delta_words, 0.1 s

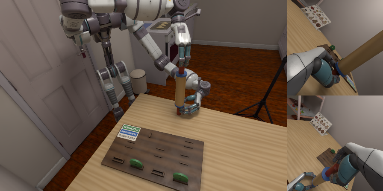R 154 373 696, -1 100 1, -8 1 -100, 46, tips 21 25 153, 33 91 154, 9 92 154. L 160 704 700, -97 11 -20, -20 0 98, 23, tips 21 -36 153, 30 -80 155, 5 -80 155. Base. Camera 773, -7 64 77, 99 11 0

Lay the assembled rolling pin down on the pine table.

R down 1 near 3 tipaway 1 ccw 27 tipright 1 close 1t500500500i500500500m500500500 L down 1 near 1 tipaway 0 close 15t503464486i500524491m501514494 B500500500
